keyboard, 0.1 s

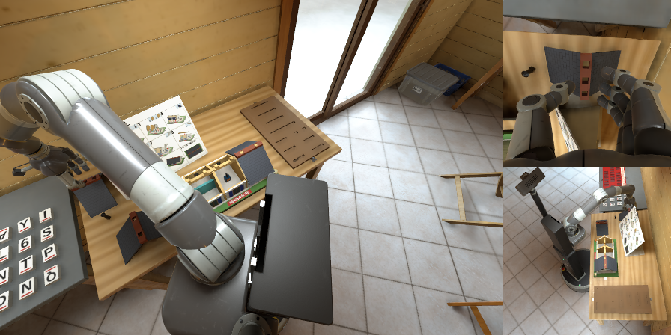R -692 692 409, -4 100 6, -55 -8 83, 43, tips 0 -34 176, 30 32 178, 0 32 178, -30 32 178. Base. Head -80 57. Camera 811, 0 83 55, 100 0 0

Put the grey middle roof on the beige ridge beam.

> f3 x1
